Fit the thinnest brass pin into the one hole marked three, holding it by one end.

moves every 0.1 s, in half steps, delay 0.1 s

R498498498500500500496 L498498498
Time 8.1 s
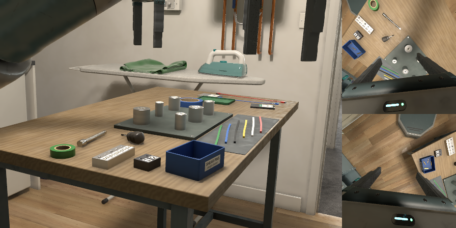C513 R551513416500600500452500588128e532460334 L488516544500600500452500588128e404462537

R496504501500504500500
R489512506500508500490
R477530517500518500500
R465546529500528500489
R453560537500536500500
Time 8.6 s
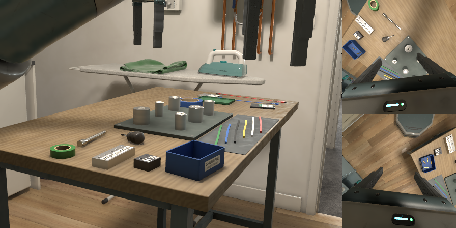C513 R548517419500600500461500592103e532461336 L488516544500600500452500588128e404462537

R449566542500540500489
R446568544500542500500e503504541
R446570544500542500490e501504545
R446568546502542500500e501504547
R448570544502542500489e502508549
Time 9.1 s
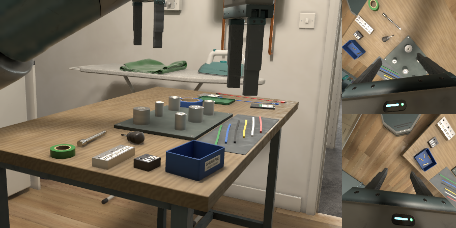C513 R536533429500600499491501600082e533461344 L488516545500600500452500588128e404462537

R448568544502542500500
R446570544500542500489
R446570544500542500500
R446570544502542500490
R448568544502542500500e494512564
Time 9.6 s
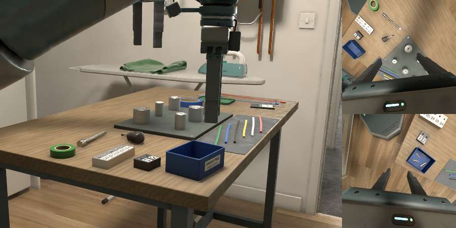C513 R524550440500600499526501597050e532463357 L488516545500600500452500588128e404462537

R449568542502542500490e491512567
R449568542502540500500e489514569
R449568542502540500496
R455558537502534500500
R467542527500526500500
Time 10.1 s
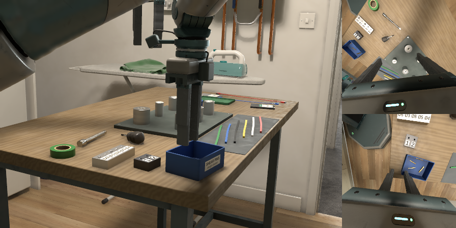C513 R514564450500600499553501585036e530465371 L488516545500600500452500588128e404462536

R479524515500516500500
hold
hold
R498500498
hold
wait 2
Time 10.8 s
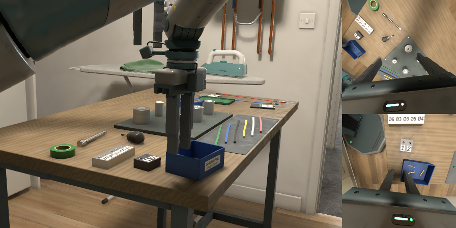C513 R512567451500600499557501582036e529466375 L488516545500600500452500588128e404462536

hold
R499496496
hold
R499496496
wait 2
R500512498
R500528498
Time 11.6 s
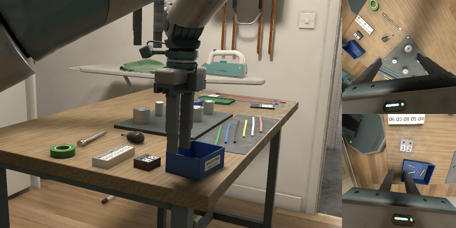C513 R512567451500600499557501582036e529466375 L488516545500600500452500588128e404462536

R498546498
R498554498
R499554496e508528515
R497548493
R497532493
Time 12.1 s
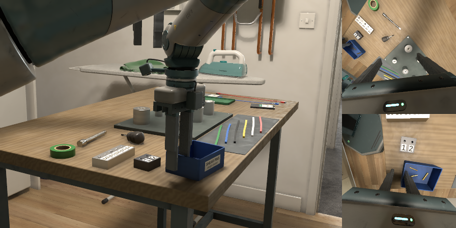C513 R512579451500600499557501582036e530472378 L488516545500600500452500588128e404462536

R497518495
hold
hold
hold
R498502498
R498504498
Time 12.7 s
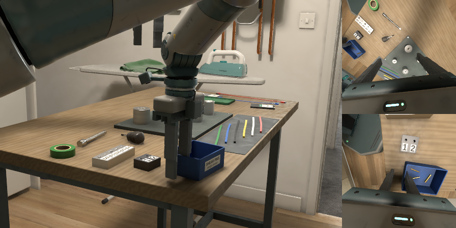C513 R511580451500600499557501582036e531473378 L488516545500600500452500588128e404462536

R502504502
R505502505
R505498505
R502496500
R497494493
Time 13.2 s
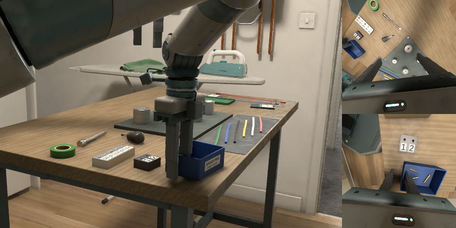C513 R512581452500600499557501582036e531474379 L488516545500600500452500588128e404462536

R494496489
R493498491
R497504495
R503504505
R508502511
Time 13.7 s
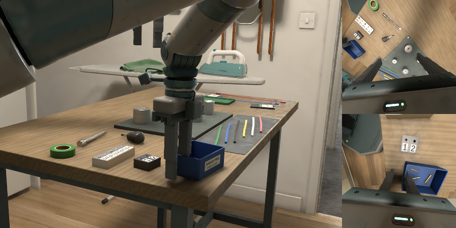C513 R512581451500600499557501582036e531473378 L488516545500600500452500588128e404462536

R508498511
R503496505
R495496491
R488496484
R490498484
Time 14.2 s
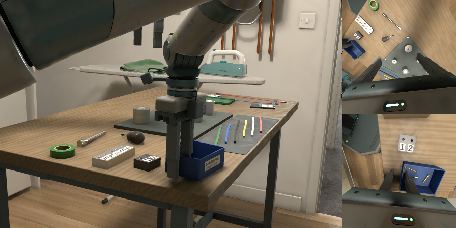C513 R512581451500600499557501582036e531474379 L488516545500600500452500588128e404462536

R495502493
R509504510
R517502521
R515498521
R508496511
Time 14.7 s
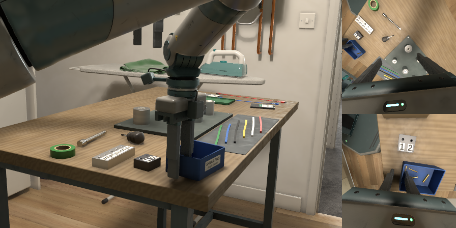C513 R513581453500600499557501582036e531475380 L488516545500600500452500588128e404462536

R502496502
hold
hold
hold
R495498491
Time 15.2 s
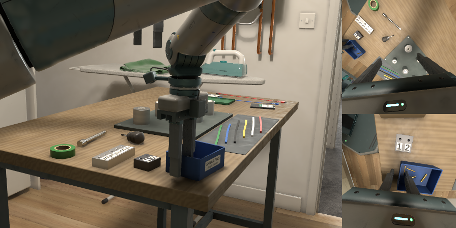C513 R514580454500600499557501582036e531475380 L488516545500600500452500588128e404462536

R492498487
R492500487
R497504493
R507504509e498506510
R513502518
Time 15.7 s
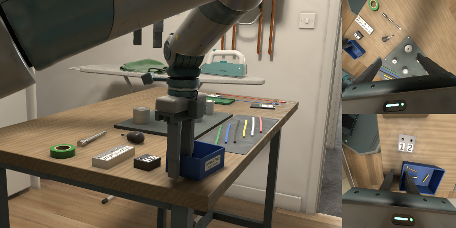C513 R514581454500600499557501582036e531475380 L488516544500600500452500588128e404462536

R511498518
R507492509
R502474502504500503500
R498452498505500507500
R496432497514500516500
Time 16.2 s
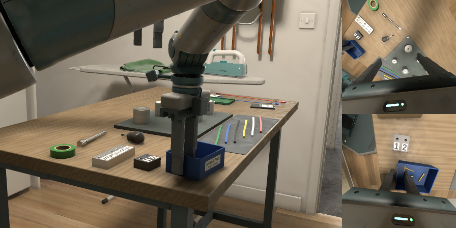C513 R515576456497600501557501582036e531474379 L488516545500600500452500588128e404462536

R496426499520500528488
R501440508525500534500
R506464515524500536485
R509484522526500537500
R509494522526500537500e536578453
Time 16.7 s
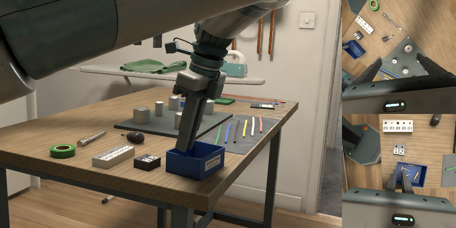C513 R515566459473594518557501582016e539481365 L488516545500600500452500588128e404462536

R508506513526502537500
R506518503526502537500
R503534496523502532500
R501546496520500528500
R500542498515500519500
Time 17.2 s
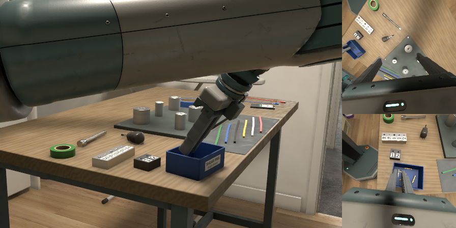C513 R516571460453582533557501582016e545500354 L488516544500600500452500588128e404462537

R498532498510500512500
R498516498
hold
hold
hold
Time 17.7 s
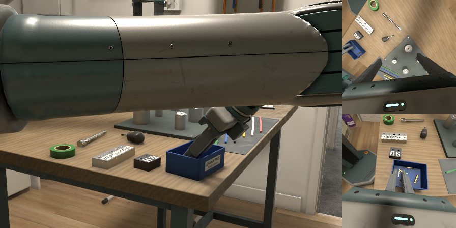C513 R516576460448578536557500582016e546507352 L488516545500600500452500588128e404462537

R500498498500500500493
hold
R498498498
hold
R498500498
R498508498
R498516500
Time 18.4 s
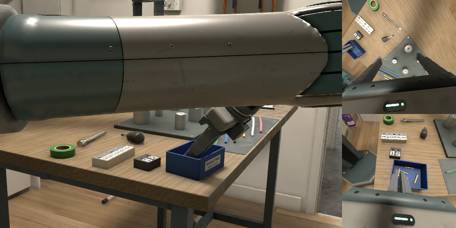C513 R517576460448578536557500582008e546507352 L488516545500600500452500588128e404462537

R498520500
R498516500
R498512498
hold
hold
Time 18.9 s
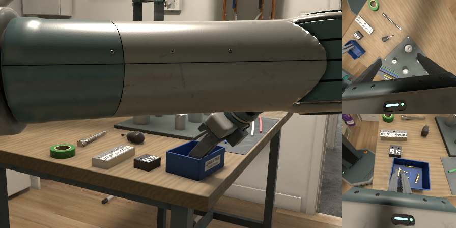C513 R516580460448578536557500582008e546509352 L488516545500600500452500588128e404462537

R498502498500500500497
hold
hold
R498502498500500500497
hold
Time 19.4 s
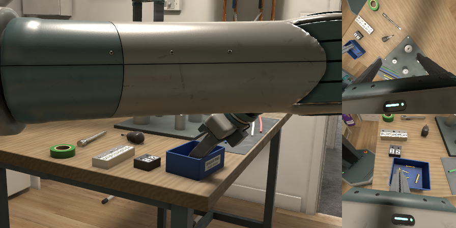C513 R516580460448577536557500582001e546510352 L488516545500600500452500588128e404462537

hold
R498502498500500500506
Re502532498
Re501554496 Le507500497
Re499570492
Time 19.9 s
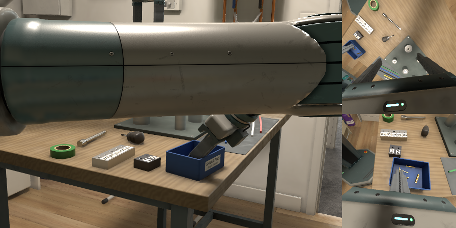C513 R516580460448577536557500582001e546513352 L488516545500600500452500588128e404462537

R499502496500500500506e499574496 Le508504499
Re496574499
R498502498e494574501
Re491576507
R498500498e489572506
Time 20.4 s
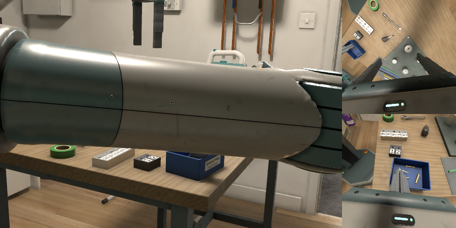C513 R516580460448577536557500582002e545528351 L488516545500600500452500588128e404462537

R498488498e493542507
R498468498500500498500e498506510
R494438499499498494500
R488416500500494488500
R476410500501488480500
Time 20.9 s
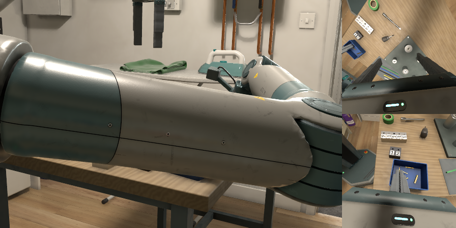C513 R516571460450579535556498583002e545528352 L488516545500600500452500588128e404462537

R467418501501482472500
R463442502502478466500
R461466504500478464500
R461488504500478464500
R461500504502478464500
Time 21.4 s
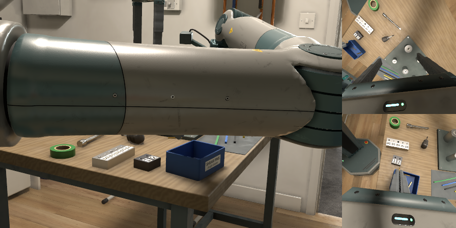C513 R509560461464588530543487589002e545515359 L488516545500600500452500588128e404462537

R461506504502476462500
R463506504502476462500
R461506506502478462500
R463504506500478462500
R463506506500478462500
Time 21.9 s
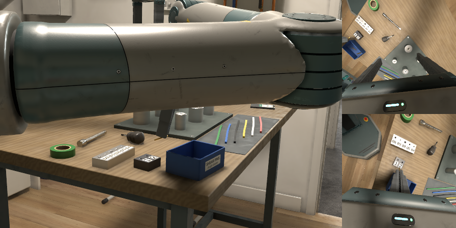C513 R501562463486595527522477595002e543507368 L488516545500600500452500588128e404462537

R463504506500478462500
R461504506502476462500
R461502504502476462500
R461502506502476464500
R461502506500478464500e465458563
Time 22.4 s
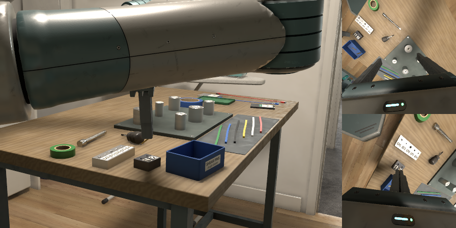C513 R493563464509596527497473596002e538498380 L488516545500600500452500588128e404462537

R462502508500478462500
R462502508502478462500
R460500508502478462500
R460500508502476462500
R460500508500476462500
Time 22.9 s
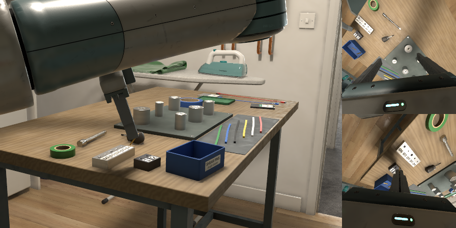C513 R484564467531590531474476594002e528490395 L488516545500600500452500588128e404462536

R460500508500478462500
R458500509502478464500
R458500509502478462500
R458502509502478462500
R460506508500478462500
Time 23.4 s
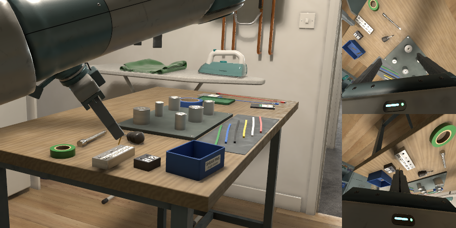C513 R476564469549578539452486587002e513484412 L488516545500600500452500588128e404462536

R460518508500478464500
R462526508501480468500
R471528505502484476500
R483522503500490486500
R492512499
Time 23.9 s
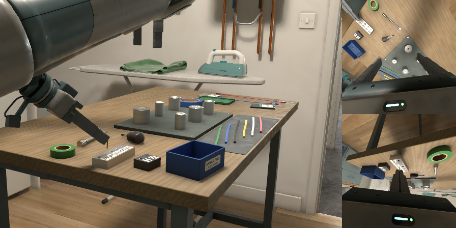C513 R468569471560564548438499579002e499484424 L488516545500600500452500588128e404462536

hold
hold
R498500498
hold
hold
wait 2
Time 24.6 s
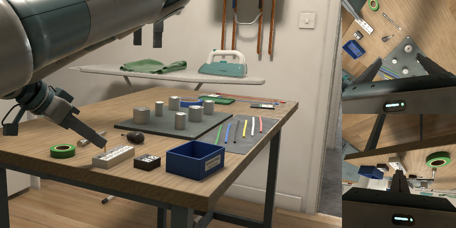C513 R467570471560564548437500578002e498485425 L488516545500600500452500588128e404462536

R500500498
R500502498
R500504498
R498506498
R498506498
R498506498
R498508498
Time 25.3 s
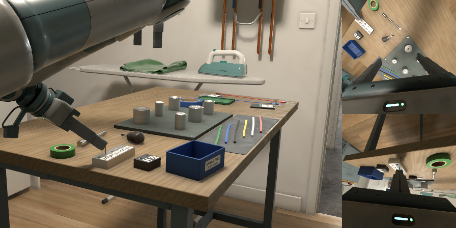C513 R468572472560564548438500578002e498486425 L488516545500600500452500588128e404462536

R498512498
R498514498
R498512498
hold
R501502496
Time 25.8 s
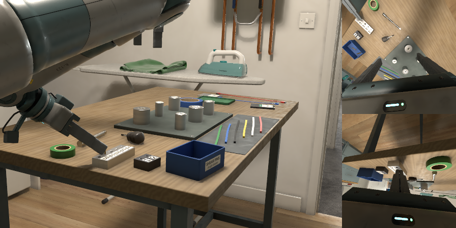C513 R467574472560563548438500578002e498488426 L488516545500600500452500588128e404462536

hold
hold
hold
R498498498500500498518
hold
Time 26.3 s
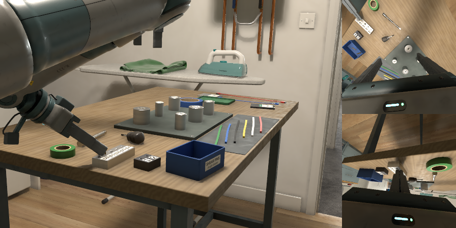C513 R468575472560564548437500578002e498488426 L488516545500600500452500588128e404462536

hold
hold
R500496498500500500503
R497484495499500504500
R491468490497500506507
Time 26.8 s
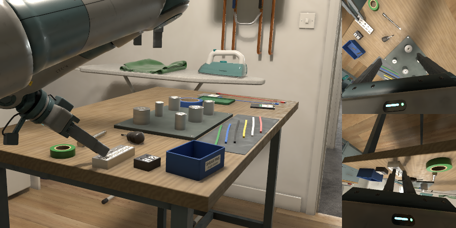C513 R467574472561563548437501578023e498488426 L488516545500600500452500588128e404462536

R482438485492500511500
R477414480488500514508
R473396477485500518500
R472396475485500520500
R477412480489500516500
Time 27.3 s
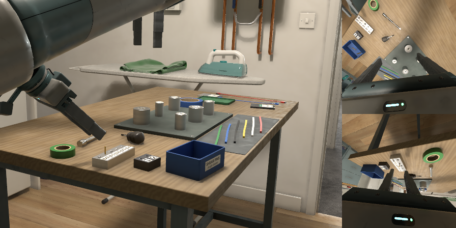C513 R463559468554572543437500578038e503476418 L488516545500600500452500588128e404462536

R484436485492500511500e507454469
R491464490e501466482
R495484495498500502503e497480491
hold
hold
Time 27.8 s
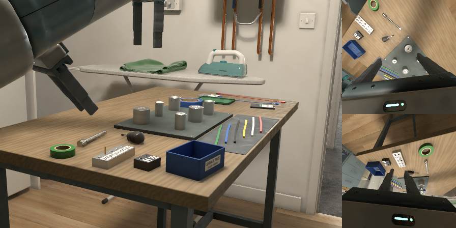C513 R461548466549578539437500578041e503469414 L488516545500600500452500588128e404462536

hold
hold
hold
hold
hold
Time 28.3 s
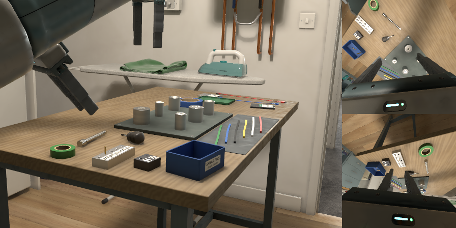C513 R461548466549578539437500578041e503469414 L488516545500600500452500588128e404462536

hold
hold
hold
hold
hold
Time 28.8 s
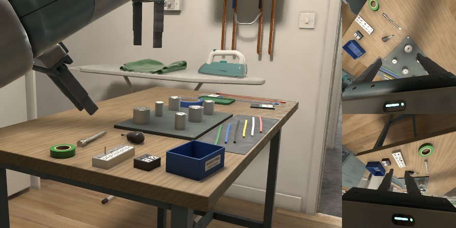C513 R461548466549578539437500578041e503469414 L488516545500600500452500588128e404462536

done
